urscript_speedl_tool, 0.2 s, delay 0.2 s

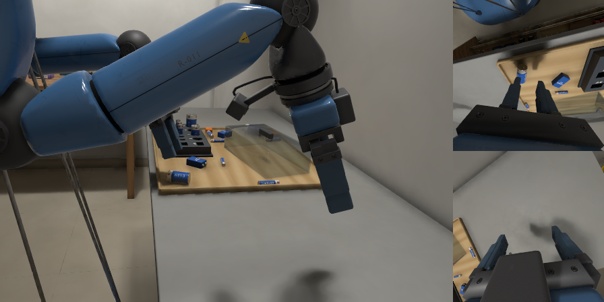R 152 183 446, 41 91 8, -7 12 -99, 94. L -104 264 765, 36 93 -1, 19 -7 98, 33. Base. Camera 1121, 2 32 95, 100 -7 0

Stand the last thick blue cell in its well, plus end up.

speedl(in_tool([0.000, 0.000, 0.000, 0.00, 0.00, 0.00]), a=5) # right
rq_move(0) # right
speedl(in_tool([0.006, -0.005, 0.018, 0.00, -0.02, 0.00]), a=5) # left
rq_move(166) # left
set_base([0.000, 0.000, 0.00])
